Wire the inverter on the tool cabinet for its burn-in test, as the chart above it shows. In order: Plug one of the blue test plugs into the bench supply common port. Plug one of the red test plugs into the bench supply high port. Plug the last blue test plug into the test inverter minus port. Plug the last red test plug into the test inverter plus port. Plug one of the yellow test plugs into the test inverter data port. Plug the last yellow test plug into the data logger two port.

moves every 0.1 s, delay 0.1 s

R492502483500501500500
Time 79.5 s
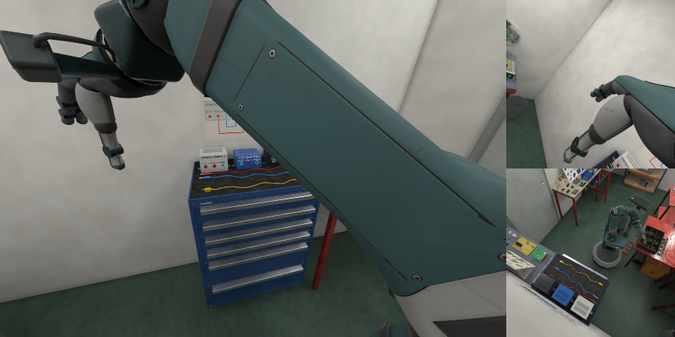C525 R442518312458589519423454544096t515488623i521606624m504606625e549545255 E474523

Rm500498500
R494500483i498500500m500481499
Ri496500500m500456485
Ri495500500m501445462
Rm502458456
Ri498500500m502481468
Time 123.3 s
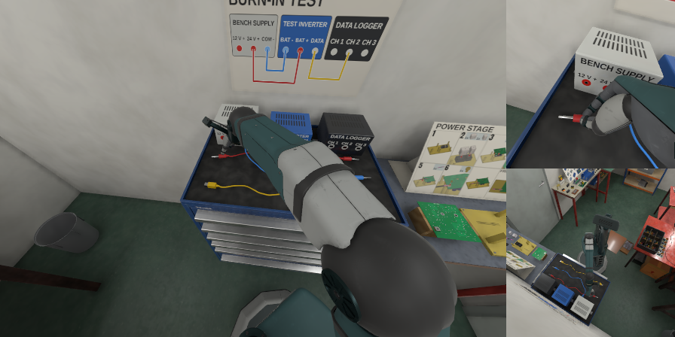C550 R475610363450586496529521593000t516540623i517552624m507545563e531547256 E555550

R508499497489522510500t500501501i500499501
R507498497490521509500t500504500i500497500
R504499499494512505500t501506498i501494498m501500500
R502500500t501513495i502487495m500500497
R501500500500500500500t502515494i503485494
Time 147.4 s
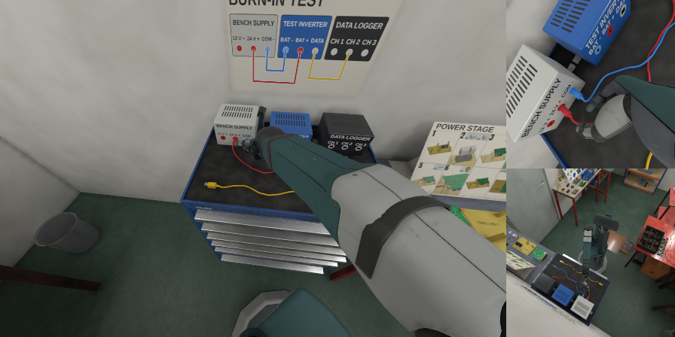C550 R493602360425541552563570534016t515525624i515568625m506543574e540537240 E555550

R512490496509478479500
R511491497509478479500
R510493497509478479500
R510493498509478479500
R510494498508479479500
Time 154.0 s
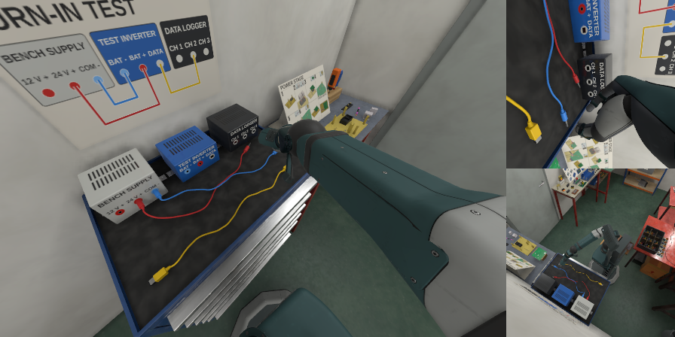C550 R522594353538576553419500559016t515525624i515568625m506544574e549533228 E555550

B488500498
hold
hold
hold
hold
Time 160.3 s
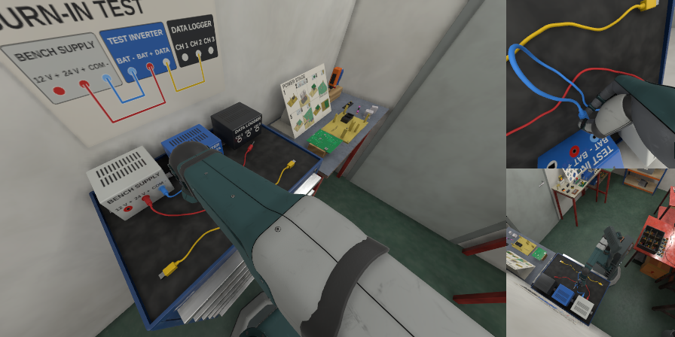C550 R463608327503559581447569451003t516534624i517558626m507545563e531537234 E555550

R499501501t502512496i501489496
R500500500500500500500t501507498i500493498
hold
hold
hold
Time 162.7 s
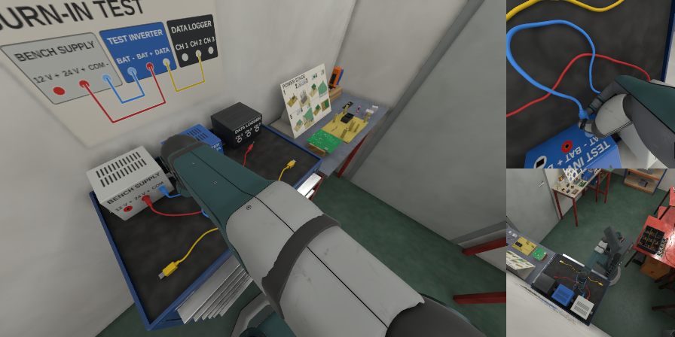C550 R458609332501559581449570450003t516533624i516558626m507545563e526540240 E555550

hold
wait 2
R499500501t501512497i502488496m500500501
R498500502t502518494i503482493
R497500503
R496500504t502519493i503481492
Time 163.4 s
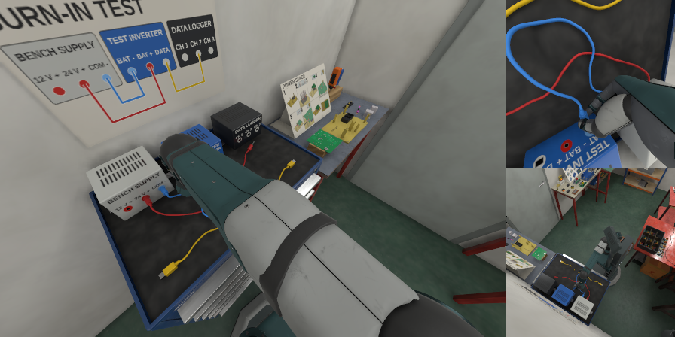C550 R457609333501559581449570450002t516534624i516558626m507545563e525540240 E555550

R495500505m500500499
R495500505t502520492i504479491
R494499506t502524490i505476489
R495500506t502528488i505472487
R497500504t502532485i506469484
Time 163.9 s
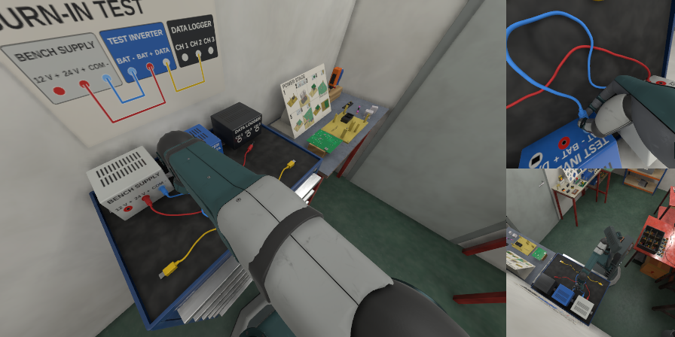C550 R455609335502560580449570449002t517534624i516557625m507545563e523542243 E555550

Rt503535482i507466481
Rt503538480i507463478
hold
Rt502529487i505470485
R500500503t500510497i501489497
R502500503t500499500i500501500
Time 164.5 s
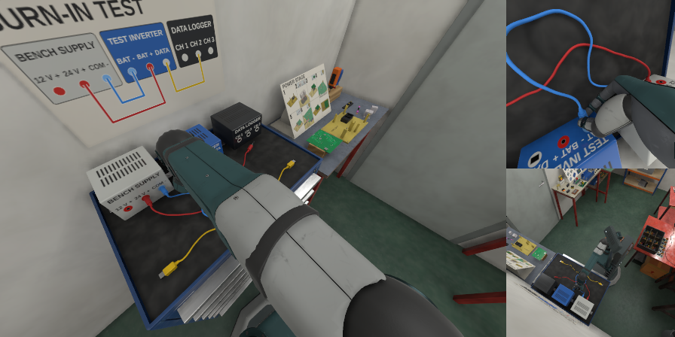C550 R455609335502560580449570449001t517535624i516557626m507545563e523542243 E555550

R502500502t500497500i500503500
R502501501t500495500i500504500
R505501497t499495500i499505499m500499505
R508500493i499505499m500499504
R509499491t499499500i499502499m500499508
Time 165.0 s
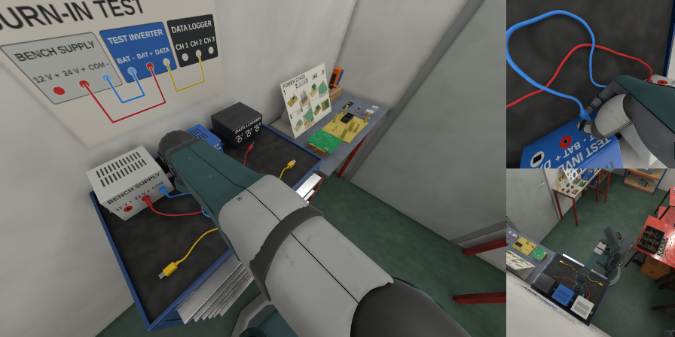C550 R457609335502559581449570450009t516529624i516563626m507544565e525541241 E555550

R509500491t499505500i500496500m500500508
R506500494t499504500i500496500
Rt499504500i500496500
Rt500503500i501496500
Rt500503500i500496500
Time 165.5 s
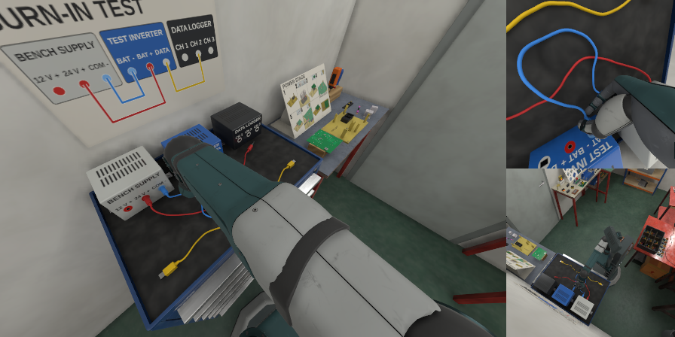C550 R460609332502559581449570450005t515533624i515561625m507544574e527539239 E555550

R498500502t500503500i500496500
R496500504t500503500i500496500
R495500505t500503500i501495500
R495499505t500501500i500499500
R493499507t500507498i501492497m500500499
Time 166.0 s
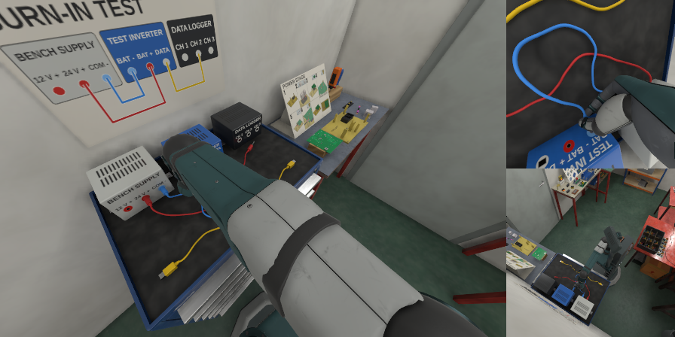C550 R458609333502559580449570450000t516536624i516556626m507544574e526540240 E555550

R491500510t500513495i502486494m500500497
R489500512
R491500511i502486495m500500497
R494499508t499514495i502486494m500500497
Rt499515495i502485494m500500497
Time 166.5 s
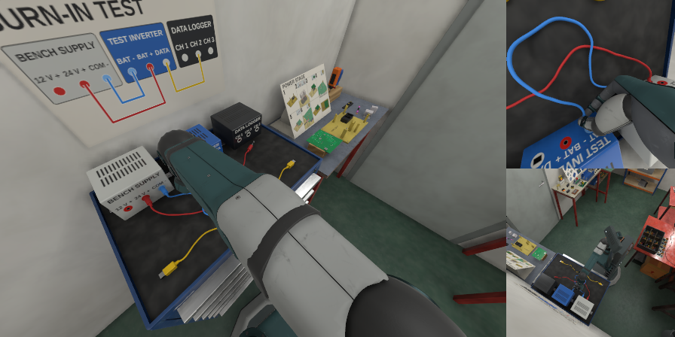C550 R455609336502560580449570449000t518537624i517555625m507544571e523543244 E555550

Rt499516494i502483493m500500497
hold
R495499507t500518493i504482492m500500497
R498499504
R502499500t500520492i504480491m500500498
R503499499
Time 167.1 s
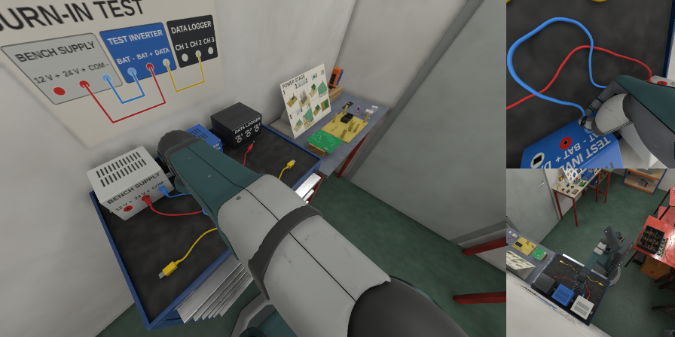C550 R456609335502560580449570449000t517537624i516554625m507544566e523542243 E555550

Rt501522491i504479490m500501498
R502499499t501516494i503484493
Rt501518493i503482492
Rt501515494i503484493m500500499
Rt501517493i501481492
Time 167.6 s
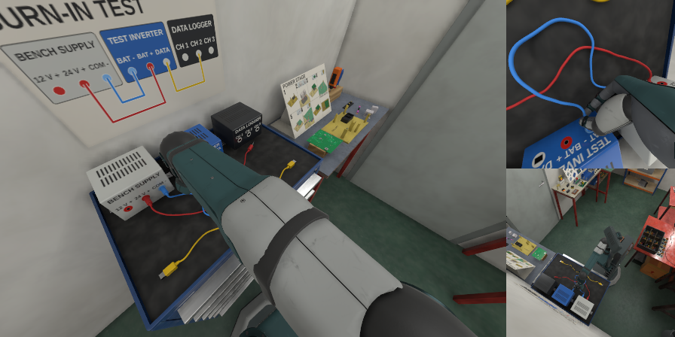C550 R457609335502559581449570450000t516538623i522554625m507545563e525541242 E555550

Rt502520492i499480490
Ri500479490
Rt502513495i499485493m500499502
R499499500t502501499i500500498m500497505
Rt501492501i498509500m499499509
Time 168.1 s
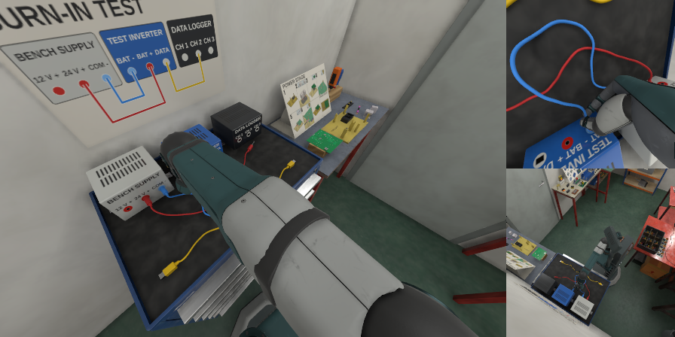C550 R457609335502559581449570450000t514538623i517554625m507544564e525541242 E555550

R500498498m499500508
R503493490t500487501i498513501
R509488484499502501500t500492501i499508501
R519481489497510503500t500484500i500516500m500500502
R528478499495519506500t500476500i500524500
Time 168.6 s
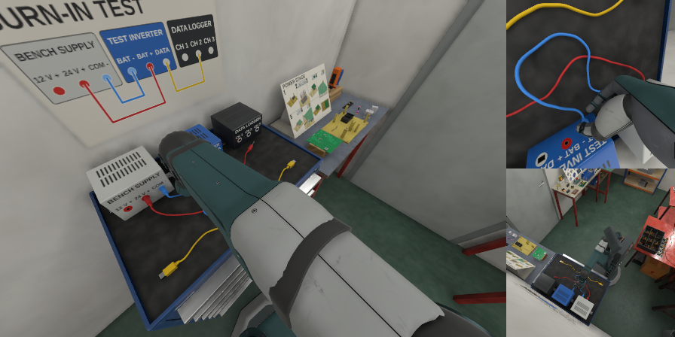C550 R461604330505561579444568452018t515524625i515570626m506544573e528538238 E555550

R533481510494525508500t500469499i500528500
R532485516494528509500t500477500i500520500
R529491522494529510500t500487499i500512499
R527497526494529510500
R527499528495529510500
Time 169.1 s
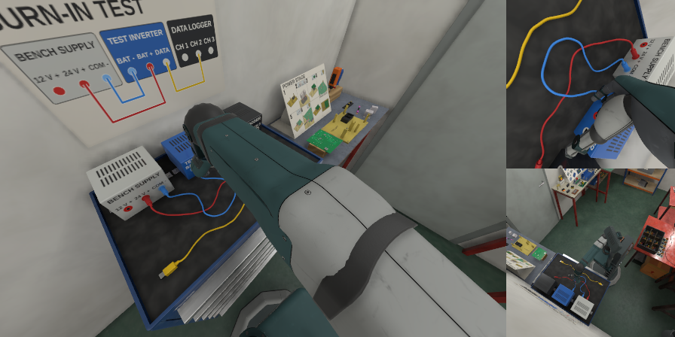C550 R477598337529571565418553479064t515493624i515600625m506544574e532537238 E555550

R526499529495529510500
R526499529495529511500
R527501529496529511500
R527501528496528511500
R526500528497528511500
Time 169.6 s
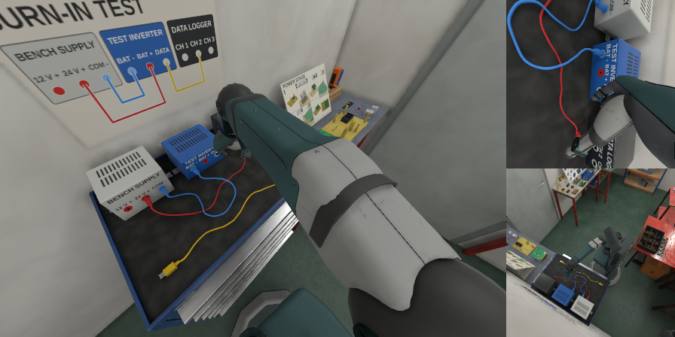C550 R491598351542583536410536524065t515493624i515601625m506544574e533541247 E555550

R524503529497527511500
R522505528497525510500
R518507526498521509500
R514508523499517507500
R511507518499513506500
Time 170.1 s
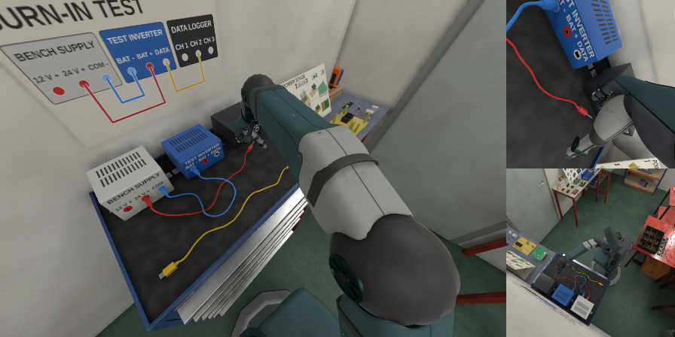C550 R502601365537592512425522562065t515493624i515601625m506544574e534547259 E555550

R508505513500510504500
R504502507500505502500
hold
hold
R501499500501500500500
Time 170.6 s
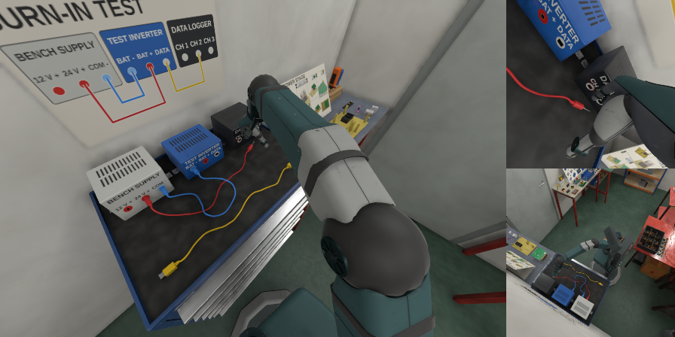C550 R504603369534594507431520570065t515493624i515601625m506544574e535551264 E555550

hold
R500500500
R499503499t500505500i500495500
R497513498t500505501i500495501m500500499
R495523497t500504500i500497500m501500500
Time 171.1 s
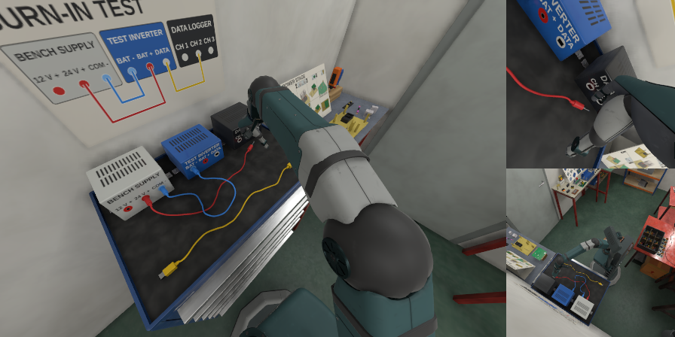C550 R504604369533594507431519570061t515495624i515598625m506544574e535551263 E555550

R496525498500500500500t500505501i500495501m500500499
R499519498t500500499i500499500m500500501
R503510496499500499500t500499500i500501500
R506502493497500499500
R507498492497500499500
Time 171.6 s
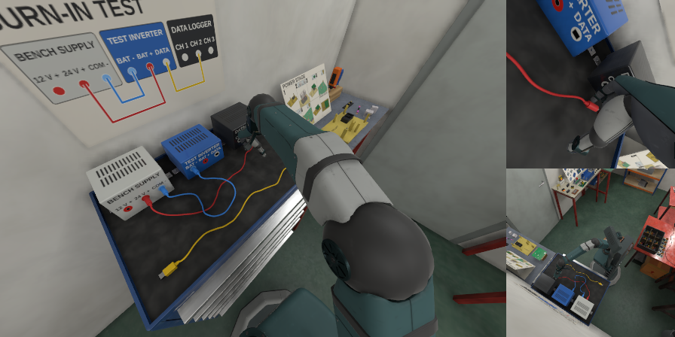C550 R504614368534594506431520570057t515498624i515596626m506544575e535550263 E555550

R508498492497500499500m500500499
R508499492497500499500
R508498493497500499500
R504492497
R500486501500500500500t500505500i500495500
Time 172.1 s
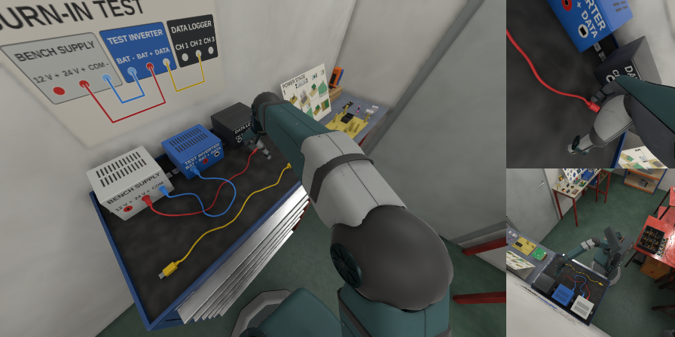C550 R508613364536593501432525569058t515497625i515596626m506544574e536549261 E555550

R498485501503498500500t500511500i500489500
R497487500506496500500t500511500
R495492499509493499500t500510500i500490500
R494498499512490499500t500510500i500490500
R494500499515490499500t500510500i500490500
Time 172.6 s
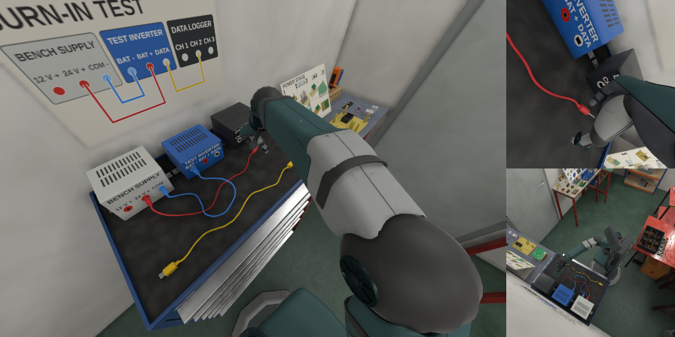C550 R505607364536592517425517564036t515511625i515582626m506544574e537545256 E555550

R494501499516490498500t500509500i500488500
R493501499515490498500t500509500
R493502499515491498500t500509500i500493500
R494502498514492498500t500501499i500495499
R495501498512493498500t501505499i501490498m500500499
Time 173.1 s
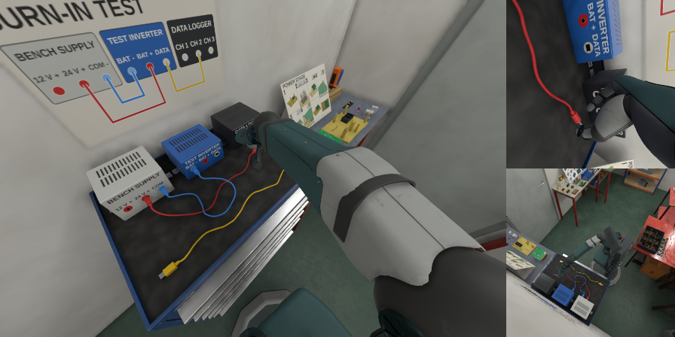C550 R502607365534582546416504554018t515524625i515570626m506543574e538540248 E555550

R495501500509495498500t500501499i500497499m500500501
R497501500507496498500t501507499i501494499m500500499
R498501499504498499500t500501501i500504501m500500501
Rt500502500i500498500m500500499
R500500500t499499501i499504501m500500501
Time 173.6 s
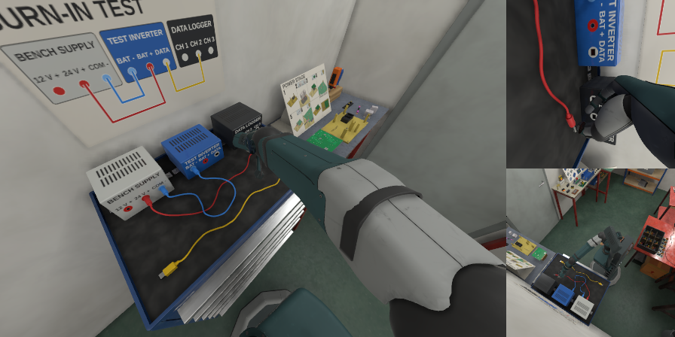C550 R500607366532574559412500548012t516527624i516565625m506543574e539539244 E555550

hold
R501501501
R502508505
R504515510501501500500
R505518512
R505516510501501499500
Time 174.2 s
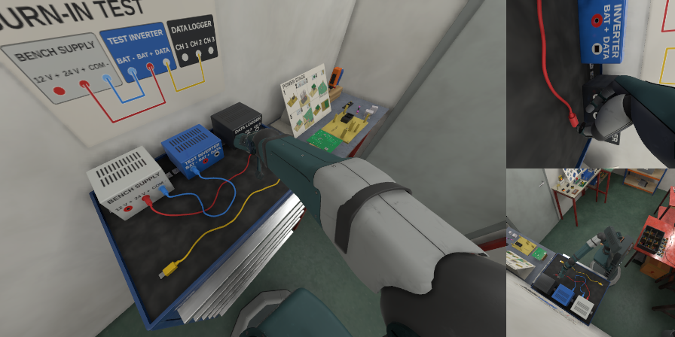C550 R502612369533574559413500549014t515527625i515567626m506543574e538541248 E555550

R503513506
R501510502
R500506500
R500502500
hold
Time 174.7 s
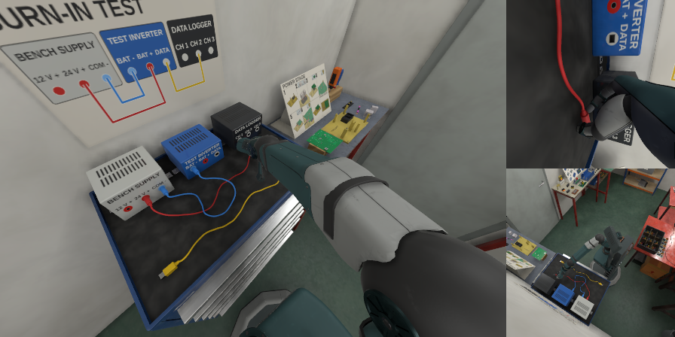C550 R503617371533573559413500549014t515527625i515567626m506543574e538542251 E555550

Rt500506500i500494500
hold
Rt501506500i501494500
Rt501506500i501493500
Rt501505500i501493500
Rt500506499i501492499
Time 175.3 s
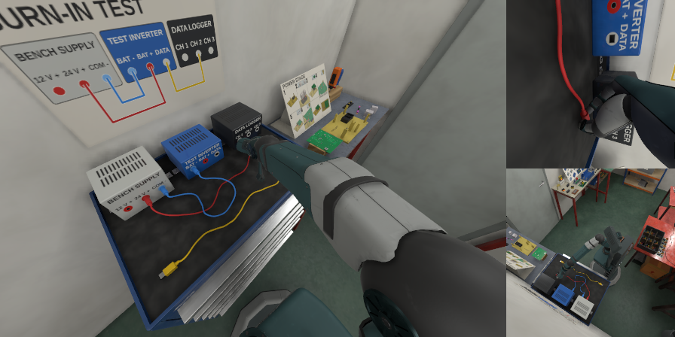C550 R503617371533573559413500549005t515533625i515562626m506543574e538542251 E555550

Rt500504499i501494498
Rt501509497i502489496m500500497
Rt502514495i503485494
Rm500500497
Rt501514495i502484495m500500497
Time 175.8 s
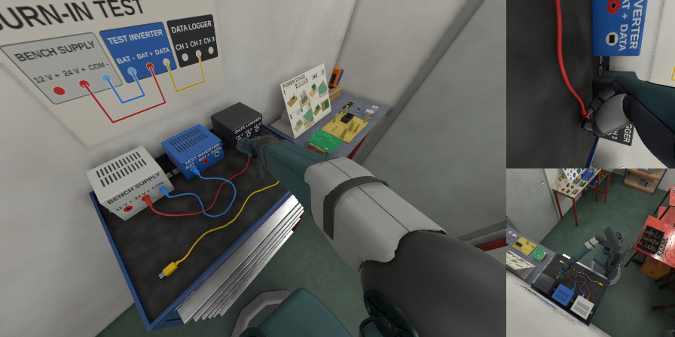C550 R503617371533573559413500549002t515535625i516560626m506544572e538542251 E555550

Ri502484495m500500497
Rm500500497
hold
Rm500500497
R502496498t502517494i503482493m500500497
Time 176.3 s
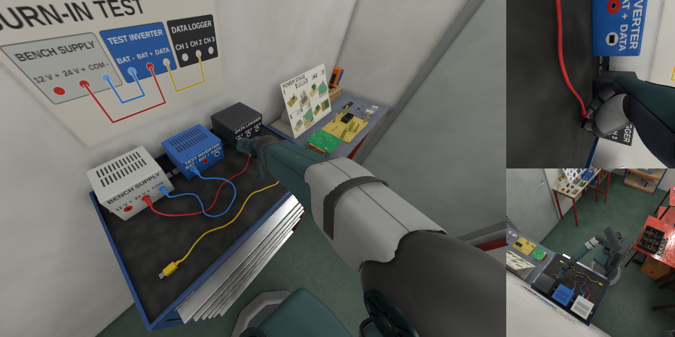C550 R503617371533573559413500549002t515535624i516559626m506544568e538542251 E555550

R505487494t502518494i503481493m500500497
R503481488500496495500t502516495i503484494m500500497
R497482481500490489500t501511497i502489496
R491486478500485485500t501509498i502491497m500501498
R489489477500483483500t501510497i502490497
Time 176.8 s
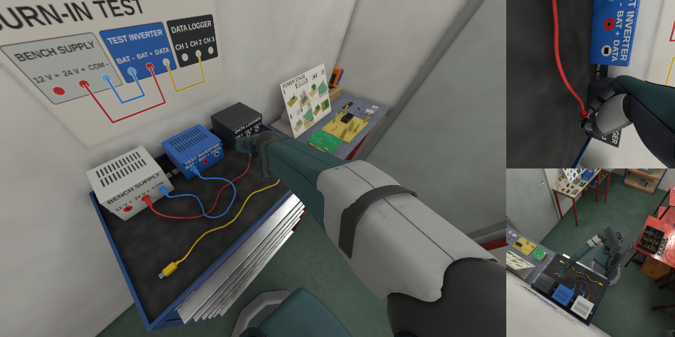C550 R502610365535569563409510540002t515534625i516559626m507544564e539539245 E555550

R488491476500482482500t501512496i501488496
R487491476500481482500t502514495i502486495
R485493476500481483500t501515495i502484494
R485495477500481484500t502517495i503483494
R483497477501480484500t502518494i503481493
